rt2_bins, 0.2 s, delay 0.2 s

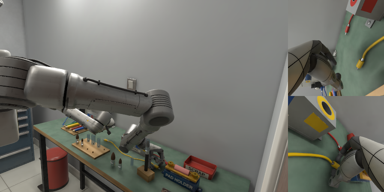R 657 -307 5, -11 -36 -93, 92 -40 5, 14, tips 16 29 121, 18 71 123, 7 47 80, -11 43 71. L 666 133 75, 1 67 -74, -100 -4 -5, 13, tips 16 -30 122, 18 -71 123, 7 -47 80, -10 -44 71. Base. Camera -40 -706 567, 79 58 -22, 60 -80 6

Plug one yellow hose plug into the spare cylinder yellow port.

0 128 128 132 126 129 130 224 127 115 132 126 141 134 127 128 130 128 128 131 128 128 128 128 128 128 222 128 128 128 128 128 128 128 128 128 128 128 128 128 128 128
